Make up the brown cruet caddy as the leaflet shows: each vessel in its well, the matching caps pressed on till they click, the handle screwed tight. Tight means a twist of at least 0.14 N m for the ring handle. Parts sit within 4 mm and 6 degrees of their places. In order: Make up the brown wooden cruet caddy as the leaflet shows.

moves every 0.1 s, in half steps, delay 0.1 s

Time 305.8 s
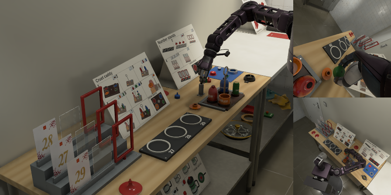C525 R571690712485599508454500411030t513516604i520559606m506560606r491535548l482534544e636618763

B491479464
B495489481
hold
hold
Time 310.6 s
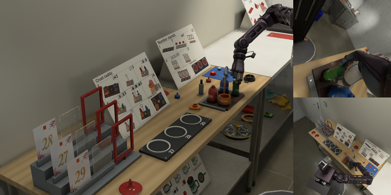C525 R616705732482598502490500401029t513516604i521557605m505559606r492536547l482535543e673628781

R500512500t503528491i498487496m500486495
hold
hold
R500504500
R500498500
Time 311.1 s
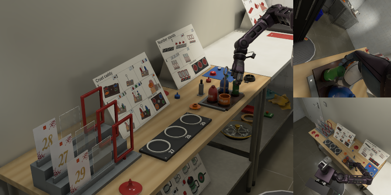C525 R616706732482598502490500400029t512517604i520557605m505559605r492536547l482535543e673628781

R500494500
R500490498
Rt503525493i498489497m499487496
Rt502520495i498491498m499490497
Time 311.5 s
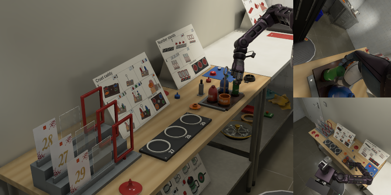C525 R616705732482598502490500400029t513517604i521557605m505559606r492536547l482535543e673628782

R500498498
Rt501520495
hold
hold
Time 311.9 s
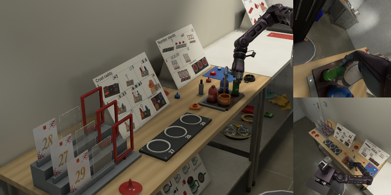C525 R616704732482598502490500400029t513517604i520558605m504559606r492536547l482535543e674628782

R500504498t500510499i500495499m500495499
R500508498t500501500i500500501m500499500
Rt500498500i500502500m500502500
Rt500497500i500504500m500504500
Rt500492499i500510499m500510499r500500501l500500501
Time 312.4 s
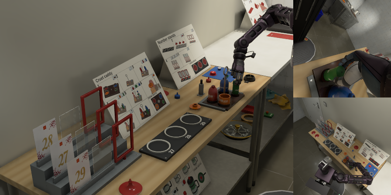C525 R616705732482598502490500400033t513515605i520559606m504560606r492536547l482535543e673628781

R500498498t500494499m501508499r500500503l501498504
R500484498t500497500r500499503l500499503
R500468500t500501500i500501500m501501500r500498505l500498504
R505462519500506498500r500499503l500500503
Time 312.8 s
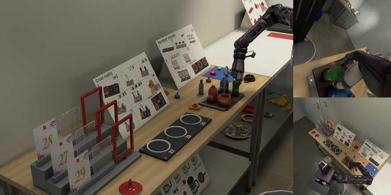C525 R616704733482598502490500400048t513508604i520569605m505569605r492536550l482534546e674628782

R509468542499512496500m500499500r500500503l500500501
R512486571497522495500r500500502l501500501
R509502595497530493500
R488510603497534493500r500500501l500500501
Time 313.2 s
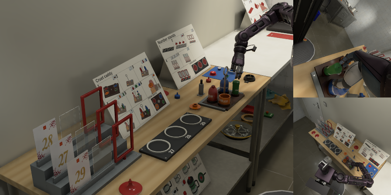C525 R617698741484599502482499402046t513510604i520569605m505569605r492535554l482534548e681625782

R462508597497534493500r500500501l500500501e484498501
R437506588497532493500e453496500
R422502582497532493500r500499501
R417502577497532493500
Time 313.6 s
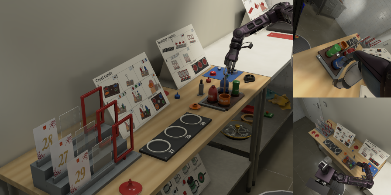C525 R612700761490599502459498409046t513510604i520569605m505569605r492534555l482533549e680625782

R417502577499532494500
R418508575499534494500
R420516571499534494500
R440536552499532494500
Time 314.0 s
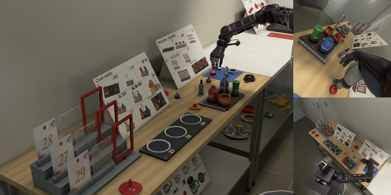C525 R595701778495600501439498420046t513510604i520569605m505569605r492534555l482533549e665628780

R462552532499530494500e452554473
R483550513499522496500
R498536502500514498500
R500518498
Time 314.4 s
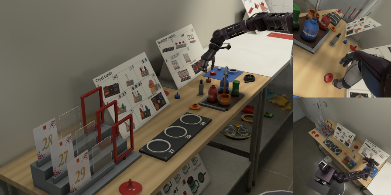C525 R586709786500600500425500434046t513510604i520569605m505569605r492534555l482533549e654637775

R501508496
hold
hold
hold
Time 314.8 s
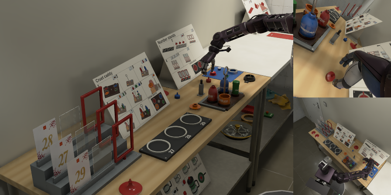C525 R586712786500600500423500436046t513510604i520569605m505569605r492534555l482533549e653639774

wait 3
R506508499t500501500
R510522500t500506500i499497500m500497500r500500499
R508540499t499501500i500499500m501500500r500501500
R504550499i500499500m500499500r500500501e488548477
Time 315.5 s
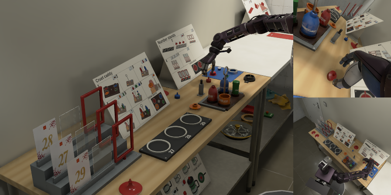C525 R587714787500600500423500436044t513511604i520568605m505568605r492534555l482533549e654640774

R501546496r500500501
R503534496
R500516498l500499501
R502506498
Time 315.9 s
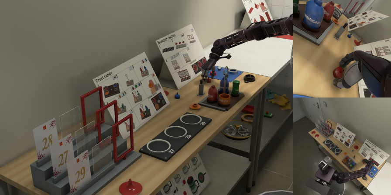C525 R587723787500600500423500436043t512511604i520567605m505567605r492534556l482533549e650648770

hold
hold
hold
R501498496
Rt500506500i500494500m500494500
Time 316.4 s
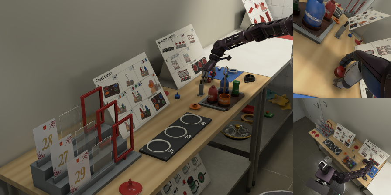C525 R587724787500600500423500436043t512511604i520567605m505567605r492534556l482532550e650649769

Rt500512500i500488500m500488500
Rt500512500i500488500m500488500
Rt500510500i500487500m500488500
Rt501500500i500499500m500499499
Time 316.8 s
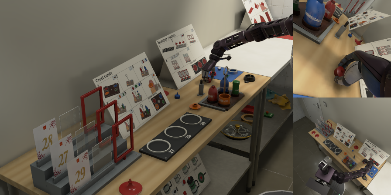C525 R587724787500600500423500436025t512520604i520557606m505558606r492534556l482532550e650649769

Rt501507498i499499499m500497498r500500498l501501499
Rt501514496i499498498m500496497l501500498
Rt500510497i499498498m500496498r500500497l501500498
R500496498t500510498i499494499m500493498l501500498
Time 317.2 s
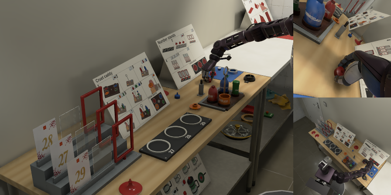C525 R587724787500600500423500436024t513520604i520556605m505557605r492534555l482533549e650649769

R500486498r500500498l501500498
R500472498r500500498l500500498
R503450496t500511498r500500498l500500498
R501434492
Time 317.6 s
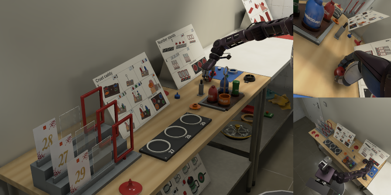C525 R587722787500600500423500436023t513520604i520555606m505556605r492534552l483533547e651647770

R500428467500496500500i500496498r500500498l500500498
R497434438500488500500
R496450412498482500500t501513497i499495499r500500498l500501498
R494462397498480500500t501515496i499495499m500493497r500501498
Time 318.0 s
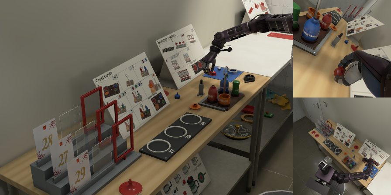C525 R587709781500600501425500434023t512520604i520555605m505557605r492534550l482533545e658638776

R494470389498478500500t501516496i499494499m500492497
R493470391500478500500l500501499
R494470389500478500500r499501499e484482497
R494468389500478500500i499493498e475482493
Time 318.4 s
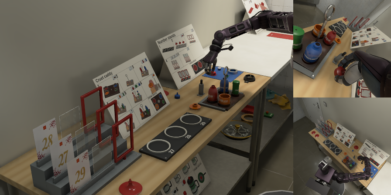C525 R585702760500600500436500423023t512521604i520555605m506557605r492534548l482534543e659634778

R494470387498478500500e467486490
R494470387498478500500e462488487
R493470391498480500500t501511498i499496499m499494498r500501499e458488484
R493472393500480500500e453488479
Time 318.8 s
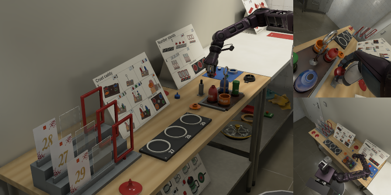C525 R584696737500600500449500414023t512521604i520555605m506557605r491535547l482535543e653630776

R495482404500480500500
R496492420500482500500m500494498
R499508451498486500500
R500518478498492500500
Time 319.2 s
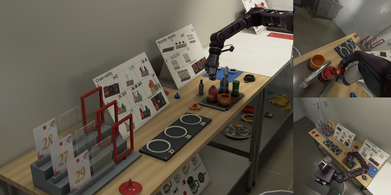C525 R582693718500600501461501408023t513520605i520555605m505557605r491536547l482535543e644629771

R501516494500496500500
hold
R502502498
hold
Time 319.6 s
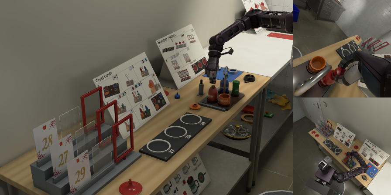C525 R582695715500600500465500406023t513520605i520555605m505557605r491536547l482535543e642631770

hold
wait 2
R500504498
R502510498t500511497
R502518498
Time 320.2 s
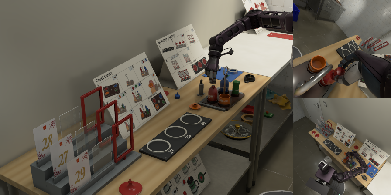C525 R582696715500600500465500406023t513520605i520555605m505557605r491536547l482535543e642631770

R502522498
R501518496
R501514496
hold
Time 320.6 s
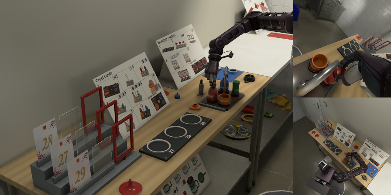C525 R582700715500600500465500406023t512520604i520555605m505557605r491536547l482535543e642634769

R502502498
hold
hold
hold
R500502498t500517495i499493498m500491497r500500501
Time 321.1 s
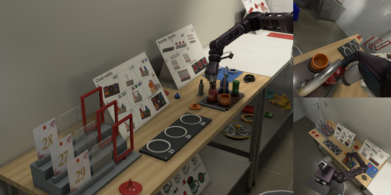C525 R583701715500600500465500406023t512520604i520555605m505557605r491536547l482535543e642634769

R500506498t501525491i499489496m500487495
R500510498
R500512498t502525491i498489496m499486494
R502514498t503526490i498488496m499485494r500501499
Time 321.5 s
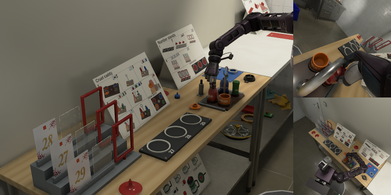C525 R582702715500600500465500406022t511521604i521554605m505557605r492536548l482535543e642635769

R502518498t504530489i498487496m499484494
R500520498t504533486i498485495m500482493
Rt505534485m500482492
R500518500
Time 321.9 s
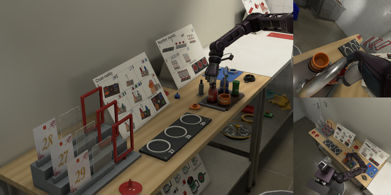C525 R582703715499600500465500406021t512521604i521553605m505556605r492537547l482535543e641636769

Ri497484494
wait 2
R502508500e498498500
R502498500e500492502
R500494500e502492502
R502490498e502494502
